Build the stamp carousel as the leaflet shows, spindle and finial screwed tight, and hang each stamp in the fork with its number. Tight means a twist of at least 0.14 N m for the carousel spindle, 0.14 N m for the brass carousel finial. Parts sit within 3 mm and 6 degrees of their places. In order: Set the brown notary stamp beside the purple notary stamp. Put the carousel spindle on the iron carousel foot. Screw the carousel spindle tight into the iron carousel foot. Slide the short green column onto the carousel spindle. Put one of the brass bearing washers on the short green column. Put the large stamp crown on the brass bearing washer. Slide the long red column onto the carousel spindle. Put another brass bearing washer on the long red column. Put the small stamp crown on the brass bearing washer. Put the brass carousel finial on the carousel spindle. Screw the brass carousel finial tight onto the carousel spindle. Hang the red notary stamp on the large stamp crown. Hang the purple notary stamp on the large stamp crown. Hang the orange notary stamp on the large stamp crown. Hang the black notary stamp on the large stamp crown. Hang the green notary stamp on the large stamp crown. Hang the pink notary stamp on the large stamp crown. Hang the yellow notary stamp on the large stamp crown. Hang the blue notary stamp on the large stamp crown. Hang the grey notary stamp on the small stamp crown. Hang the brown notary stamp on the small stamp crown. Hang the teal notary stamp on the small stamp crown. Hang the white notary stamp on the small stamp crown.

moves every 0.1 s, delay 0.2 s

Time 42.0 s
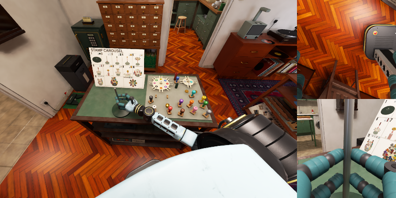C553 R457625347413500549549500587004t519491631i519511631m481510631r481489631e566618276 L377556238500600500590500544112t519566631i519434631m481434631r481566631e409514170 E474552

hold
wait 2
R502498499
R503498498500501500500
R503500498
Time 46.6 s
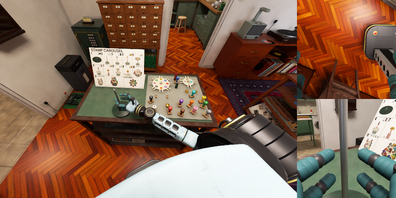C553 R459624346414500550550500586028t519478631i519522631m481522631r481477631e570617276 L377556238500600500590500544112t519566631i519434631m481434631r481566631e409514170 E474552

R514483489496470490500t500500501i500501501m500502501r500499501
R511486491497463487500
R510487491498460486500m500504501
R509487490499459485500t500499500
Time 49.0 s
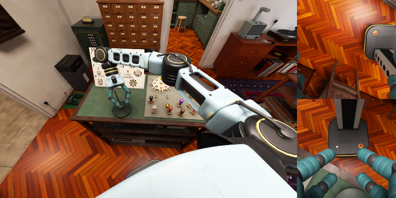C553 R471600324528579445411499453026t519479631i519521631m481521631r481479631e527553325 L377556237500600500590500544112t519566631i519434631m481434631r481566631e410514169 E474552

R492489508510460511500
R490489510508460512500
R489490512507460513500
R488490514505460514500
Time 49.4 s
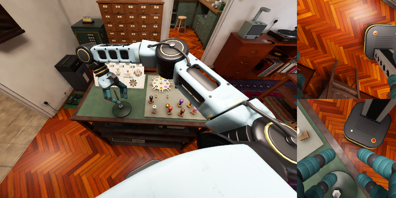C553 R469597326538587469438499422026t519479631i519521631m481521631r481479631e522542322 L377556237500600500590500544112t519566631i519434631m481434631r481566631e410514169 E474552

R488490515503460514500e507488501
R487491517501460515500
R486490517500460515500
R485491517498460515500
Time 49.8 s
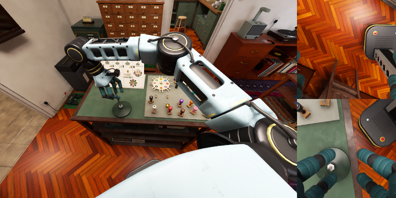C553 R464594332531595495487499401026t519479631i519521631m481521631r481479631e523538321 L377556237500600500590500544112t519566631i519434631m481434631r481566631e410514169 E474552

R484491518497460514500
R484496518495461514500
R484502517494463512500
R488514513495471509500
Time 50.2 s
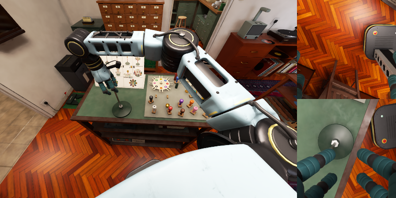C553 R458591338514599504534499406026t519479631i519521631m481521631r481479631e526537323 L377556237500600500590500544112t519566631i519434631m481434631r481566631e410514169 E474552

R493523508497481506500
R497520503498491504500
R500511501
R502503500500499501500
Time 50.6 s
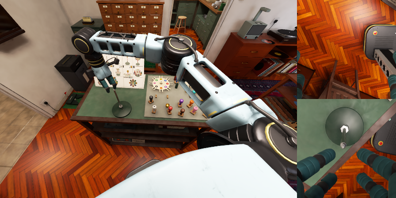C553 R453594343502600501566499425026t519479631i519521631m481521631r481479631e526541324 L377556237500600500590500544112t519566631i519434631m481434631r481566631e410514169 E474552

hold
hold
hold
R501509499500499500500t500501500i500499500m500499500r500501500
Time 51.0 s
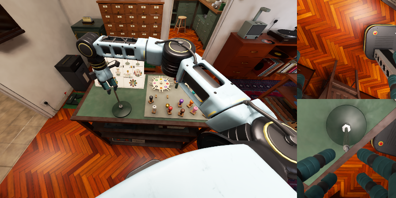C553 R452597343500600500568500427026t519479631i519521631m481521631r481479631e527543324 L377556237500600500590500544112t519566631i519434631m481434631r481566631e410514169 E474552

R501517499500497500500
R501523499
R502522499t500505500i500495500m500495500r500506500
R502515499500499501500i500495500m500495500
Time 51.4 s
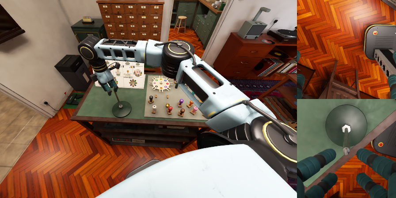C553 R452600343500600500570500428024t519480631i519520631m481521631r481480631e527544325 L377556237500600500590500544112t519566631i519434631m481434631r481566631e410514169 E474552

Rt500505500i500495500m500495500r500506500
Rt500505500i500495500m500495500r500506500
Rt500505500i500495500m500495500r500506500
Rt500505500i500495500m500495500r500506500
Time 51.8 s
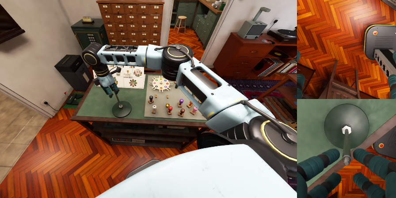C553 R452605343500600500570500429015t519485631i519516631m481516631r481485631e527547325 L377556237500600500590500544112t519566631i519434631m481434631r481566631e410514169 E474552

Rt500505500i500495500m500495500r500506500
Rt500501500i500499500m500495500r500506500
Rm500495500
Rt500499499i500500499m500495500
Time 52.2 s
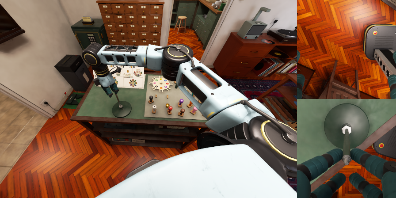C553 R452605343500600500570500429007t519489632i519512632m481511631r481492631e527547325 L377556237500600500590500544112t519566631i519434631m481434631r481566631e410514169 E474552

Rt500506498i500492497m500494497r500506497
Rt500514494i500480491m500483491r500518490
Rt500521490i500471484m500474483r500528482
Rt500521489i500469481m500472481r500529480
R501500500500502500500
R500499501500512500500
R499499503500526500500e494498497
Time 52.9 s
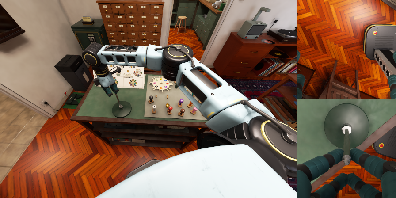C553 R452605343500600500571500429004t519491631i519510631m481506630r481496631e527547325 L377556237500600500590500544112t519566631i519434631m481434631r481566631e410514169 E474552

R498499505500543500500
R498499508500556500500
R500500509500564500500e493498496
R502500510500567500500
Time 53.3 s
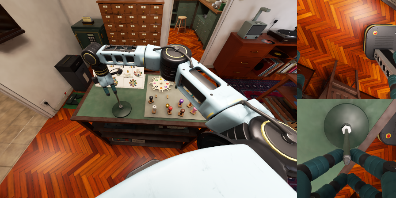C553 R451606344500600500543500410003t518491631i519510631m481506630r481496631e526547324 L377556237500600500590500544112t519566631i519434631m481434631r481566631e410514169 E474552

R504499510500568500500
R506499509500569500500
R508499508500569500500e501498501
R509499507500569500500e502498502
